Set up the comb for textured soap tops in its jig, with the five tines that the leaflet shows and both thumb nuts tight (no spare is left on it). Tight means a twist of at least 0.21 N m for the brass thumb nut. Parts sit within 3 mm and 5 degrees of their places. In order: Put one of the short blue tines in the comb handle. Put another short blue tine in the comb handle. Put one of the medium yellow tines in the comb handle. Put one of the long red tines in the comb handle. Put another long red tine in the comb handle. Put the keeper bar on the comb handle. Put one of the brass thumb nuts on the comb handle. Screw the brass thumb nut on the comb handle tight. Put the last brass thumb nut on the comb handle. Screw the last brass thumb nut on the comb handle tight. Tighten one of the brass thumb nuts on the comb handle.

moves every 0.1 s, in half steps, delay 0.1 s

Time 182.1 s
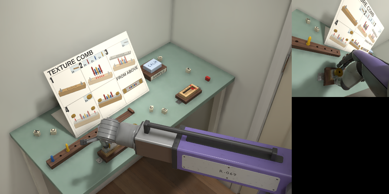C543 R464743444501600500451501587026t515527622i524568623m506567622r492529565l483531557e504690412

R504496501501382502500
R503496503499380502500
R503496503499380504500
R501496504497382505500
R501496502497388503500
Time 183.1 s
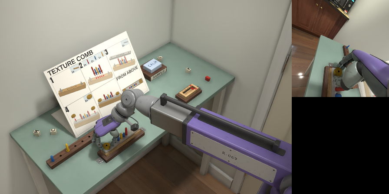C543 R464742444500600501404500473026t514526622i523567623m506567622r492529565l483531557e511690440

Rt501504500i500498500m500497500r499502513l499501514
Rt501505500i500497500m500496500
Rt501500500i500497500m500496500
Rt501503499i500501500m500500499
R502498499t501508498i500499500m500498499r500500498l501500500
Rt501513496i499496499m500496498r500499496l501499496
R502498499500524500500t501514496i499495499m500495498r500499496l502499496
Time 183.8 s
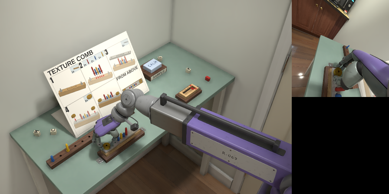C543 R465742444500600501404500473022t515528622i524566623m506565622r492531576l482532568e511690440

R502498499500566500500i499495499m500494498r500499496l502499496
R501498498500602500500r500499496l502500496
R502498499500616500500r500499496l501499496
R500498500501620502500t503512497i499495499r500499496l501499496
R500498500502620501500r500499496l500500496
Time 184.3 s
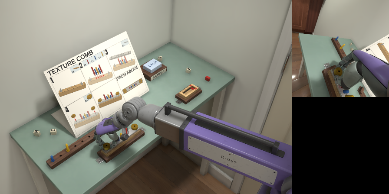C543 R465742444501600499408501538021t513529622i523566623m507565622r492529572l484530562e513690423

R499498498504620501500r500499496
R498498501504620499500m499494498r500499496
R498498501502622499500r500500496l500501498
R499498502502622499500
R501498502504596499500
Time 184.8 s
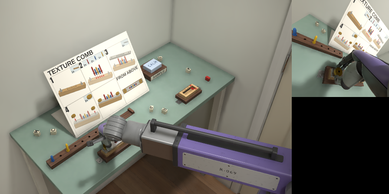C543 R465742444500600499483501598021t513529622i523565623m506565622r492528566l483531557e494690409

R501498502503554497500t504513496r500500497
hold
hold
R501498502500500500500
Rt503509497i500496499m500496499
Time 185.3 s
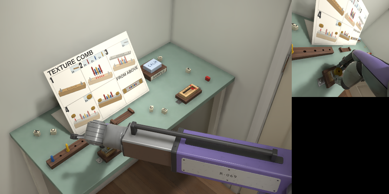C543 R465742444501600500516499599021t514529622i523565623m506565622r492528564l483531556e487690408

Rt501503500i500499500m500499500r500500499
R502498499499492502500t500499500i500501500m500500499r500500501
R502498499499454502500m500501500r500500501
R502498501498412501500t500499500i500501500r500500499
R504498501500388500500i500501500m500501500r500500499
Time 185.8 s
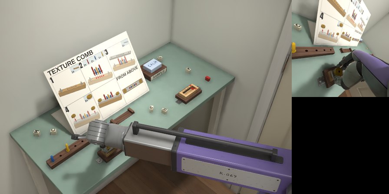C543 R464742444500600500497500600024t514527622i523567623m506567623r492528565l483531557e495690409

R504498501501384502500t500498500i500502500m500502500
R502498501499382502500
R502496501499382502500r500500501l500500501
R503496503499380502500t501499500r500500503l500499505
R503496503499382504500t501500500i500501500r499502509l499500509
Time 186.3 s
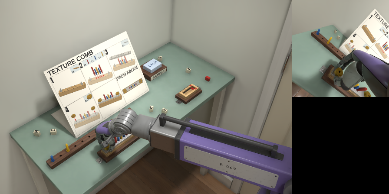C543 R464742443502600499415502553028t514525622i523569623m506569623r492528566l483531557e512690423

R501496504499382504500l499501510
R501496502499388502500m500501500r499501505l500501507
R501496502497424503500r500501503l500501502
R502496499497466503500r500501503l500501502
Rl500501502
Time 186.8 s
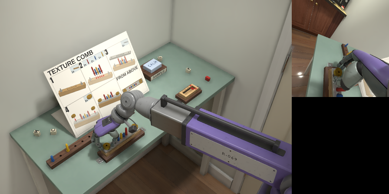C543 R464742444500600501403500475029t514525622i523569623m506570623r492530576l482532567e511690440

Rl500500503
hold
Rt500505500i500497500m501497500l500500502
Rt500506500i500496500m501495500
Rt500503500i500496500
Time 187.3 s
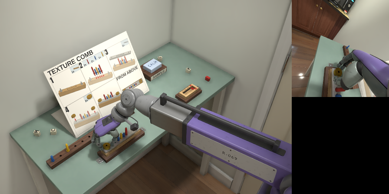C543 R465742444500600500404500473024t514528623i523566623m507566623r491531578l482532570e511690440

Rt500500499i500496500m500495500
Ri500495500m499500500
Rt501504499i500499500m500499500
R502500501t501510498i500499500m500498499r500500499l501500499
Rt501512497i499497499m500495498r500499496l502499496
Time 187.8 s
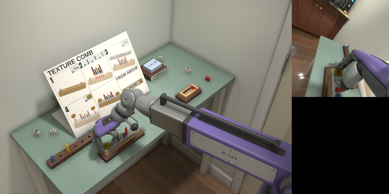C543 R464742444500600500404500473022t515528622i524565623m507565623r491531578l482532570e511690440

R502500501499524498500t501509498m500496499
R502500499499566498500t501510498i499496499m500496499r500499496l502499496
R502498499500602500500r500499496l501499496
R502498499502616501500t501511497i499495499m499495498r500499496l501499496
R500500500502618501500i499494499m499494498r500499496l501500496
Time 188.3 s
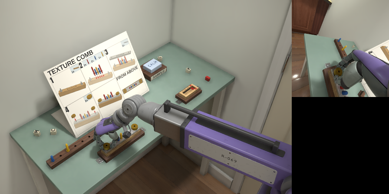C543 R465742444501600499405501530021t514529622i524565623m506565623r492530572l483530563e513690427

R500500500502618499500t502512496i499493498m499493497r500499496l501500497
R500498500502620499500r500499496l501500497
R500498500502620499500r500499496l500500498
R500498500504620499500i499494499r500499496
R501498502504620499500
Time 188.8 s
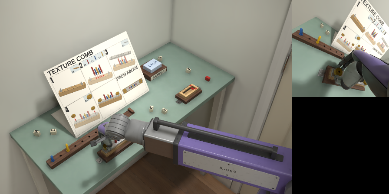C543 R465742444499600498473501596020t514529622i524565623m506564623r492528567l483530558e500690410

R501498502504598499500r500500497l500501499
R500498500501554498500
hold
hold
R502498501500500500500r500501498
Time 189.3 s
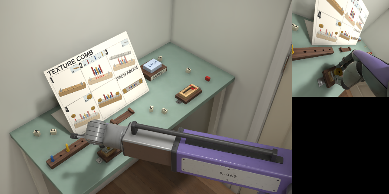C543 R464742444500600500516500599020t514529622i523564623m505565623r492528564l483531557e488690408

Rt503509498i499495499m500495499
Rt501503500i500498500m500498500r500500499
R504498501499492498500t500499500i500501500m500501500r500499501
R504498499499454498500i500501500
R502500499500412500500i500502500
R504500501501388502500t500499500i500501500m500501500
R504498501501382502500t500497500i500505500m500503500
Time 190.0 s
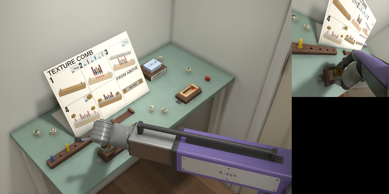C543 R464742444501600500479501598024t514527622i524567623m505567623r492528565l483531557e500690410

R504496501499382502500i500502500
R502496501499380502500m500501500r500501502l500500502
R503496503499380502500t501500500r499501505l500499505
R503496503499382504500m501500500r499501505l500499507
R503496503499382504500r499502508l499501506
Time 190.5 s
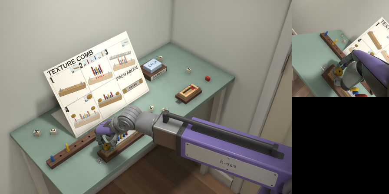C543 R465743443502600500406502535029t514525622i524569623m505569623r492528569l483530560e513690427

R501496502499388502500l500501505
R501496502497424503500r500502505
R501496502497466503500l500501505
Rr500501502
Rl500501503
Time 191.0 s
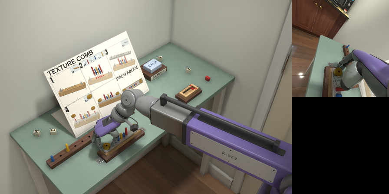C543 R465742444500600501404500473029t514525622i524569623m506569623r492531577l482531568e511690440

R502498499l500501502
Rt501504500i500493499m500496500
Rt501506500i500492499m500495500
Ri500493499m500494500
Rt500500499i500499500m500494500
Rt500505498i499498500m500498499
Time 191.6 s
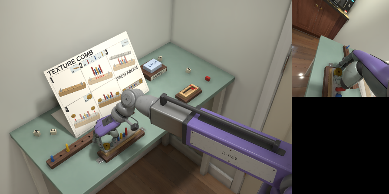C543 R464742444500600500404500473023t515527622i524565623m506564624r491532578l482532570e511690440

Rt501511497i499495499m500497498r500499496l501499497
hold
Rm500496498r500499496l502499496
R502498499500524500500i499495499r500499496l502500496
R502500499499566498500r500499496l502500496
R502498499500602500500r500499496l501499496
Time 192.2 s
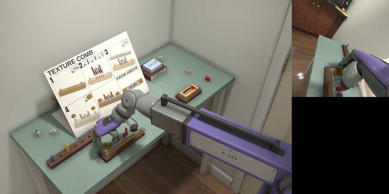C543 R465742444501600500400501491021t514529622i524565623m507565623r492530573l484531564e512690436

R502498499502616499500t502511497i499494499m499494498r500499496l500499496
R502498499502618501500t502511497i499493499r500499496l500499496
R502498499502620501500t503512496i499492498m499493497r500499496
R502498499502620501500r500499496l501501498
R500498500502620499500m500493498r500500496
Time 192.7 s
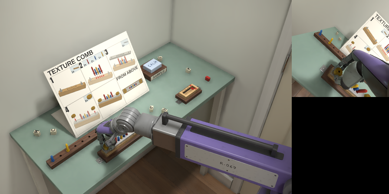C543 R465742444500600499438501578020t515529622i525564623m506565622r492528568l484530558e508690415

R500498500502620499500r500500496l500501499
R501498502501620498500
R501498502503596497500
R500498500503554497500
hold
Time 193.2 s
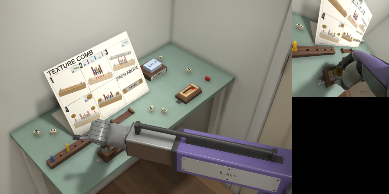C543 R465742444500600500515500599020t515529622i524564623m506564623r492528565l483531557e488690408

hold
Rt501509498i498495499m500496499r500501498
Rt501507498i499496499m500497499
Rt500502500i500498500m500499500r500500499
R502498501498490501500t501500500i501500500m500500499r500499501
R502498501498454501500t500499500
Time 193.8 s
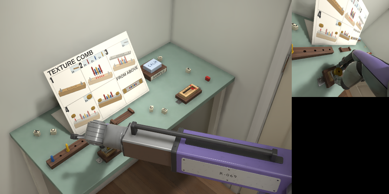C543 R465742444500600500514500599022t515528622i525565623m506565623r492529565l483531557e488690408

R502498501498414501500i500502500m500501500
R504498499500388500500t500499499m500501500
R502498499501382502500t500497500i500504500m500503500
R502496501499380502500i500503500
R502496501499380502500t500499500m500502500
